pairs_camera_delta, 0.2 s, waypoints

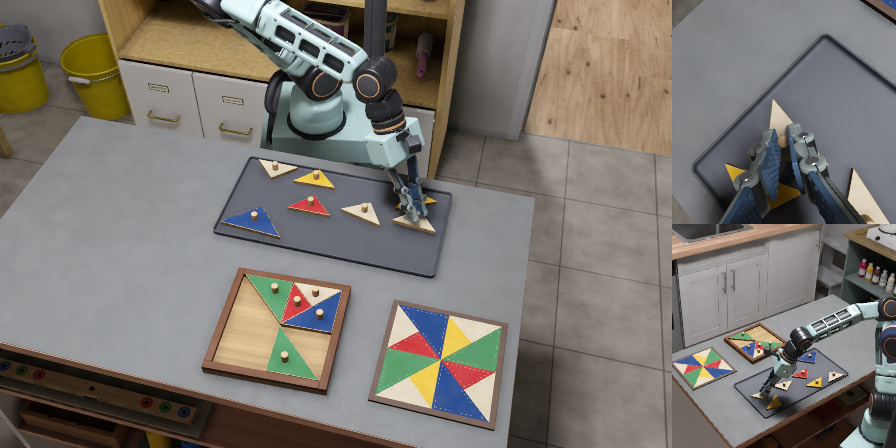R 158 -29 1393, 31 84 45, -73 51 -45, 11. Camera 1074, -1 -66 -75

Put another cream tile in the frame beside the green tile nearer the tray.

position x=-2 y=-11 z=-12 rotation rx=+0.0 ry=+0.3 rz=+0.4 grip=-11
